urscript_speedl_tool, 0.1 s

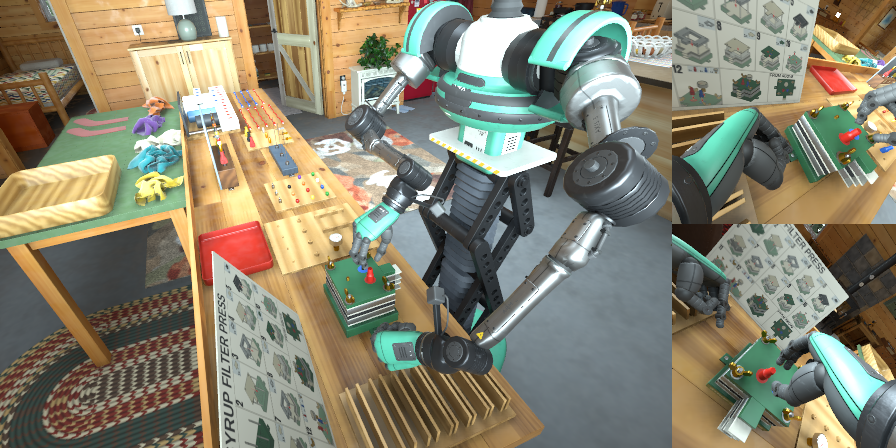R 51 569 644, -11 99 0, -85 -10 -52, 25, tips 15 27 124, 24 67 125, 7 67 125, -9 40 66, -21 39 59. L 73 633 497, -3 56 83, 97 -17 15, 0, tips 21 -44 80, 17 -47 124, 7 -44 74, -10 -40 66, -22 -38 60. Base. Camera 719, -3 58 81, 100 5 0

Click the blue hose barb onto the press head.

speedl(in_tool([-0.207, -0.127, 0.001, 0.15, 0.08, -0.86]), a=5) # right
rq_move(187) # right
set_thumb([0.000, 0.000, 0.000]) # right
set_index([0.000, 0.000, 0.000]) # right
set_middle([0.000, 0.000, 0.000]) # right
set_ring([0.000, 0.000, 0.000]) # right
set_little([0.000, 0.000, 0.000]) # right
speedl(in_tool([0.000, 0.000, 0.000, 0.00, 0.00, 0.00]), a=5) # left
rq_move(255) # left
set_thumb([0.000, 0.000, 0.000]) # left
set_index([0.000, 0.000, 0.000]) # left
set_middle([0.000, 0.000, 0.000]) # left
set_ring([0.000, 0.000, 0.000]) # left
set_little([0.000, 0.000, 0.000]) # left
set_base([0.000, 0.000, 0.00])
